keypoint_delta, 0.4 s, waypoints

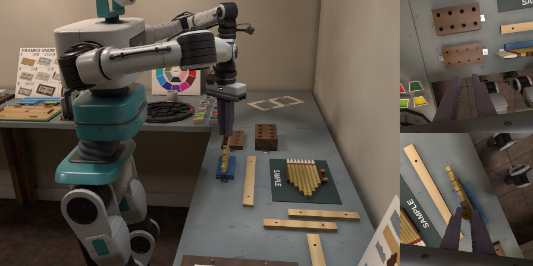R 72 475 1202, 0 100 0, -73 0 68, 17. L 95 379 1468, 0 100 0, -13 0 -99, 24. Base. Camera 628, -1 37 93, 100 3 0

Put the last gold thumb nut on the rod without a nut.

R500502501487499512512499489 L500500499 B500500500
